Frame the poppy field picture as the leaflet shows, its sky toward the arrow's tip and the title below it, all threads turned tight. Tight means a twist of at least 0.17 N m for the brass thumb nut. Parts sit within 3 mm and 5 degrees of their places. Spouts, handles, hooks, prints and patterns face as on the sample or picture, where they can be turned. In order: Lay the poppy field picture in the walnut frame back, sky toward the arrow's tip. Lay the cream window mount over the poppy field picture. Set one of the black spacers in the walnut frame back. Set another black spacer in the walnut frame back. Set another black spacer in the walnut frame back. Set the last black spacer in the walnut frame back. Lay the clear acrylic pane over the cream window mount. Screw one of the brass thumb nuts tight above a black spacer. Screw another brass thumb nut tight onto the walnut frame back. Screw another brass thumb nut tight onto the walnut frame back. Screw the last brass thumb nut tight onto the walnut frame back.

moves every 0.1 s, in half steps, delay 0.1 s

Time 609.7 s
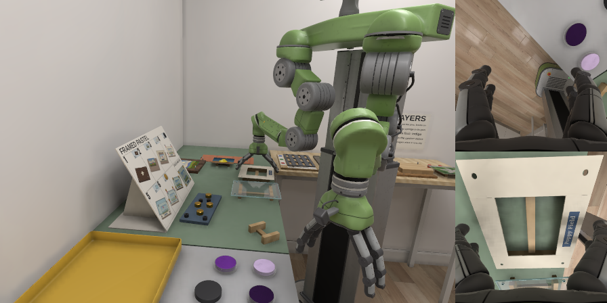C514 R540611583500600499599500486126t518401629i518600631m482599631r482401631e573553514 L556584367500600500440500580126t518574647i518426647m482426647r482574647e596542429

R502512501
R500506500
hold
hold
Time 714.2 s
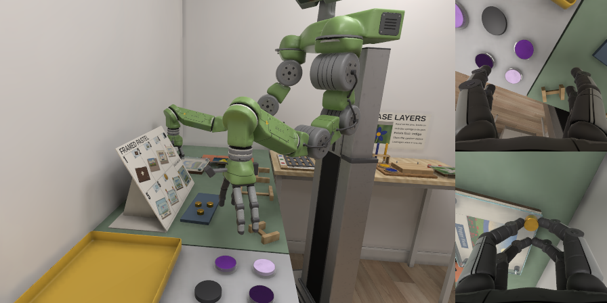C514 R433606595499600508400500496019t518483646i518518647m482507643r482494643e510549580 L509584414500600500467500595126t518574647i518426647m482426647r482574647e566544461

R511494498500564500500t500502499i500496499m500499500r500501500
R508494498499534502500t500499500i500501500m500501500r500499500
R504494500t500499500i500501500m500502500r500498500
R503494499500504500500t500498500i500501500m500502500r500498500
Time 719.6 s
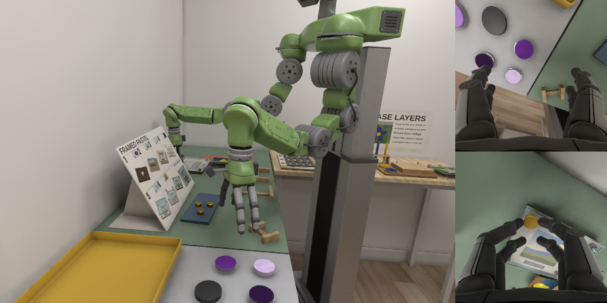C514 R437605593507600503464500593023t518481647i518520647m482517646r482483646e509536581 L509584414500600500467500595126t518574647i518426647m482426647r482574647e566544461

Rt500511496i500485494m500489495r500511495
Ri500485495r500508497
R503500499500504500500t500512496i500485495m500494498r500505498
R504500498500524500500t500511496
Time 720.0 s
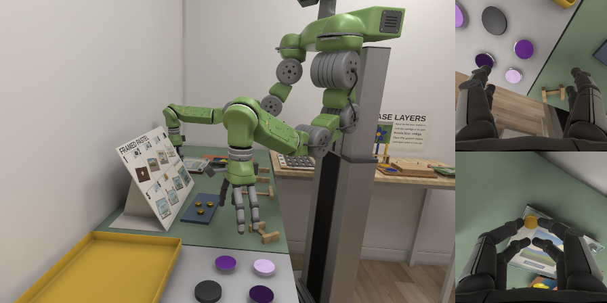C514 R437605593507600503464500593020t518482647i518518647m482507642r482492642e509536581 L509584414500600500467500595126t518574647i518426647m482426647r482574647e566544461

R504498493500552500500m500498500
R504498491500582500500
R501500487500602500500e497500501 Le498502499
R498500484500612500500
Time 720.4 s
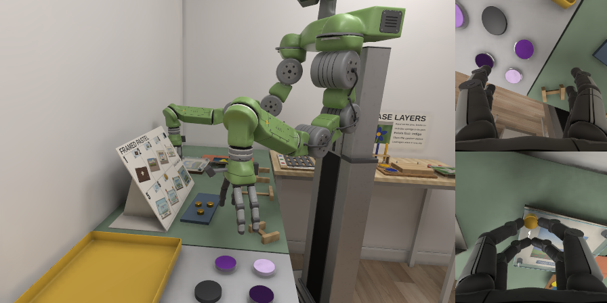C514 R438605592508600501488500599020t518482647i518518647m482507642r482493642e509537581 L509583414500600500467500595126t518574647i518426647m482426647r482574647e566544461

R495498485500616500500
R491498487500616500500
R489498491500616500500
R487498491500616500500
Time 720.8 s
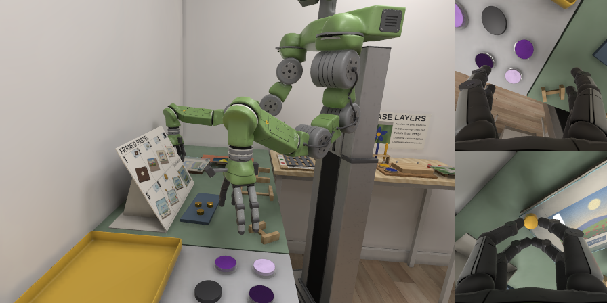C514 R436606588506600494570500571020t518482647i518518647m482507643r482493642e509539581 L509584414500600500467500595126t518574647i518426647m482426647r482574647e566544461

R486500496500616500500
R485500497502616501500
R484498502502614501500
R485498505500616500500
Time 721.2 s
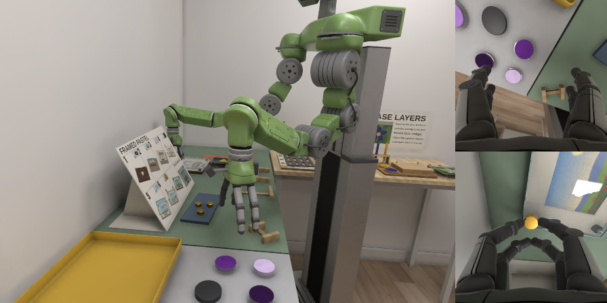C514 R433606587500600493600500497020t518483647i518518647m482507643r482493642e510542581 L509583414500600500467500595126t518574647i518426647m482426647r482574647e566544461

R487498509500616500500
R490500512500614500500
R491500513500614500500
R495498516500616500500
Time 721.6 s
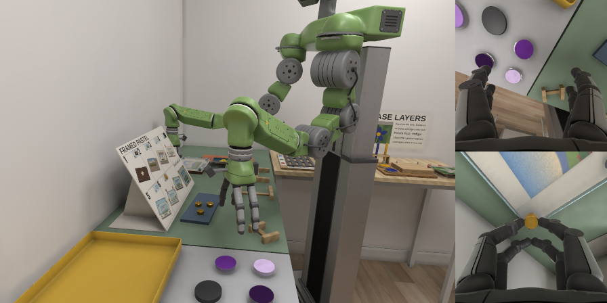C514 R430606588495600495566500425020t518483647i518518647m482507643r482493642e510545581 L509584414500600500467500595126t518574647i518426647m482426647r482574647e566544461

R499498516500616500500
R501498517502616501500
R504498517502616501500
R509500515500616500500
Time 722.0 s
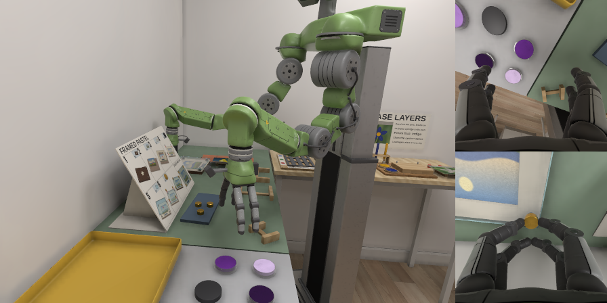C514 R429606592493600501490500400020t518483647i518518647m482507643r482493642e510546581 L509584414500600500467500595126t518574647i518426647m482426647r482574647e566544461

R513500513500616500500
R514498511500614500500
R515498510500614500500
R517498506500616500500
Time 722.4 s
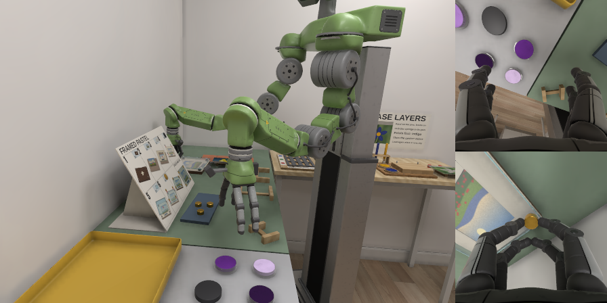C514 R431606595496600506420500440020t518483647i518518647m482507643r482493642e510547581 L509583414500600500467500595126t518574647i518426647m482426647r482574647e566544461

R519498503500614500500
R517500499500606500500
R516500498500592500500t500507498i500487496
R511498498500564500500t500503499i500496499m500499500r500501500
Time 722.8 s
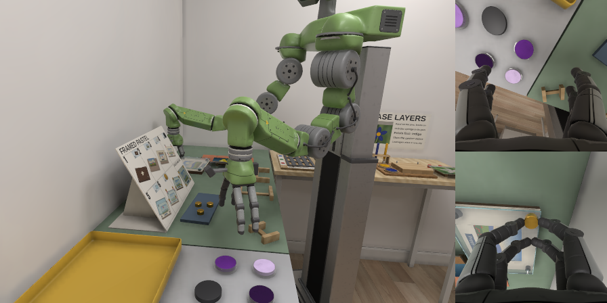C514 R434606596501600507401500515020t518483647i518518647m482507643r482493642e510548581 L509584414500600500467500595126t518574647i518426647m482426647r482574647e566544461

R508498498500534500500t500499500i500501500m500501500r500499500
R504498500500512500500t500499500i500501500m500502500
Rt500498500i500502500m500502500r500498500
Rt500498500i500502500m500503500r500497500
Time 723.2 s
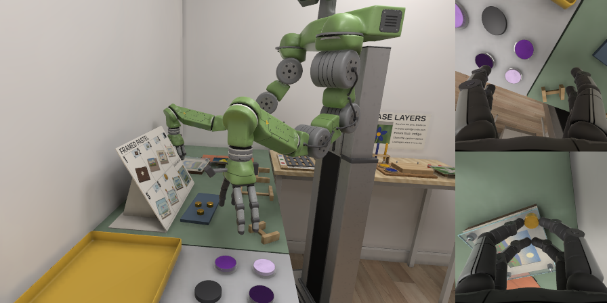C514 R435606595503600507410500544023t518481647i518520647m482508643r482492643e510548581 L509584414500600500467500595126t518574647i518426647m482426647r482574647e566544461

Rt500496499i500504499m500504500r500495500
Rt500497499i500502499m500507501r500494501
Rt500498500m500509503r500492503
R501498498500496500500m500509503r500492503
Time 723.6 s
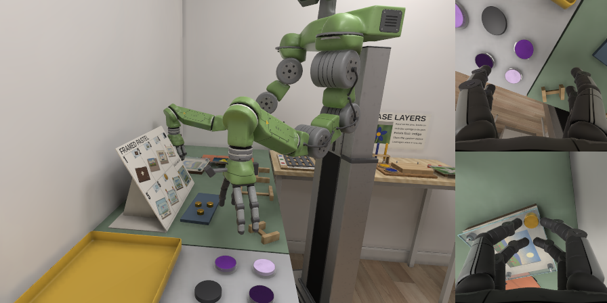C514 R435606595503600507410500544030t518478646i518523647m482512643r482488643e510548581 L509583414500600500467500595126t518574647i518426647m482426647r482574647e566544461

R499498502500476500500i500499500r500493502
R496498502500450500500m500504501r500495501
R491498503500420500500m500503501r500497501
R487498501500398500500
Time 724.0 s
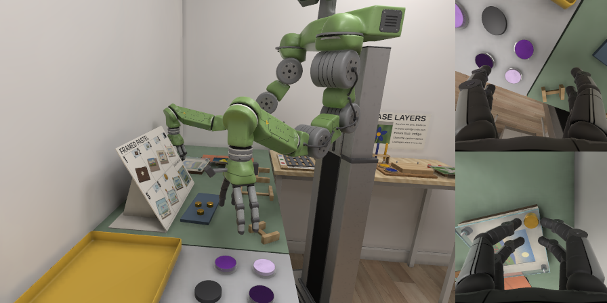C514 R435605596502600507404500528030t518477647i518523646m482520646r482479646e510548581 L509584414500600500467500595126t518574647i518426647m482426647r482574647e566544461

R485498497500388500500
R486498496500386500500
R488500492500388500500
R489500491499386502500
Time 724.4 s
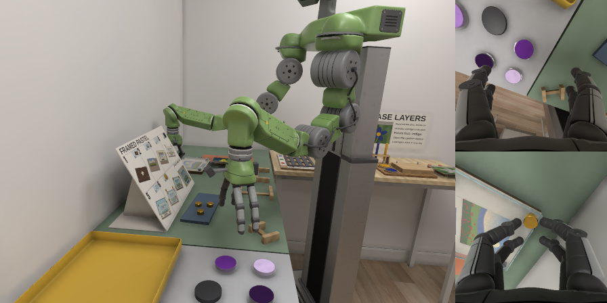C514 R431605595497600507411500455029t518477647i518522646m482522646r482478646e510547581 L509583414500600500467500595126t518574647i518426647m482426647r482574647e566544461

R491498487499386502500
R495498485500386500500
R498498484500386500500
R501498484500386500500
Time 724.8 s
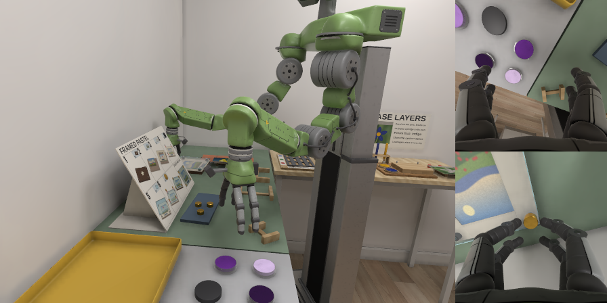C514 R429606593493600502472500404029t518477647i518522646m482522646r482478646e510546581 L509583414500600500467500595126t518574647i518426647m482426647r482574647e566544461

R505498484499386502500
R507498485499388502500
R510498488500388500500
R512498489500386500500
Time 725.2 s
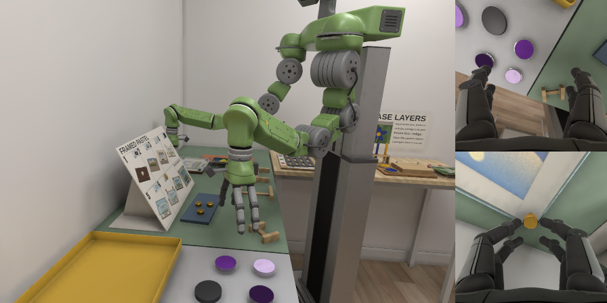C514 R429606589493600496550500413029t518477647i518522646m482522646r482478646e510545581 L509584414500600500467500595126t518574647i518426647m482426647r482574647e566544461

R515498491500386500500
R517498492500386500500
R518498495500386500500
R519498500499386502500
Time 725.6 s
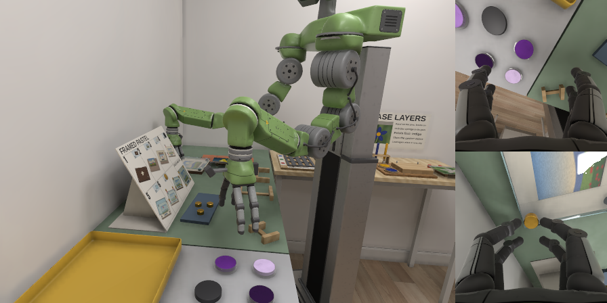C514 R432605587498600493597500476029t518477647i518522646m482522646r482478646e510543581 L509584414500600500467500595126t518574647i518426647m482426647r482574647e566544461

R518498505499386502500
R517498506500386500500
R515500510500386500500
R514500511500386500500
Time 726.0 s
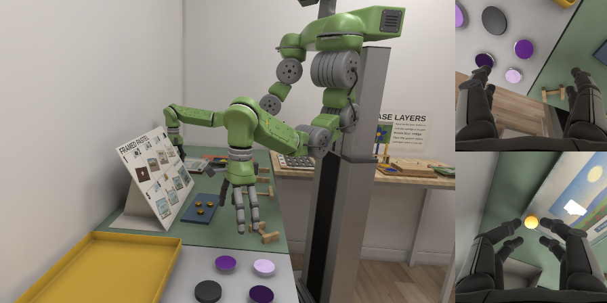C514 R435605588504600494584500554029t518477647i518522646m482522646r482478646e510541581 L509583414500600500467500595126t518574647i518426647m482426647r482574647e566544461

R510498514500396500500
R507498512500408500500
R505498508500438500500
R504498505500466500500
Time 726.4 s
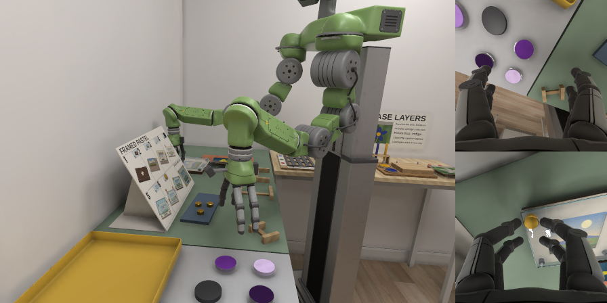C514 R437606590507600498525500597029t518477647i518522646m482522646r482478646e509538581 L509584414500600500467500595126t518574647i518426647m482426647r482574647e566544461

R503498502500486500500
R502498501
hold
hold
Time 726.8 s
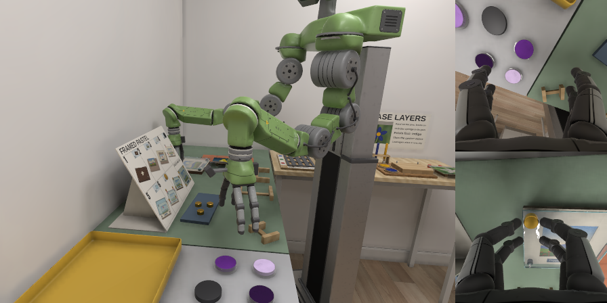C514 R437606591508600499509500600029t518477647i518522646m482522646r482478646e509537581 L509583414500600500467500595126t518574647i518426647m482426647r482574647e566544461

Rt500505500i500495500m500495500r500504500
hold
R503498502t500505500i500495500m500495500r500505500
Rt500505500i500501500m500495500r500505500
Rt500502499i500497499m500498499r500501499
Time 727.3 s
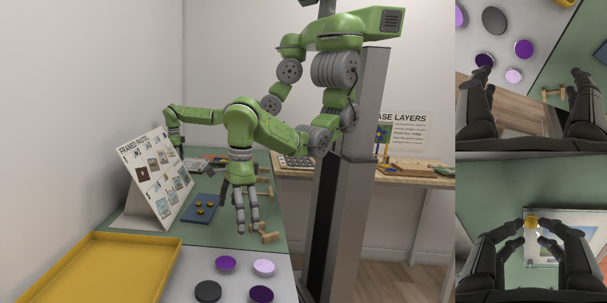C514 R437606591508600499510500600023t518481647i518520647m482518647r482481646e509537581 L509583414500600500467500595126t518574647i518426647m482426647r482574647e566544461

Rt500506498i500492498m500494498r500505498
Rt500508496i500486495m500491496r500509496
Rt500510496i500486495m500490496r500510496
Rt500511496i500486495m500492497r500508497
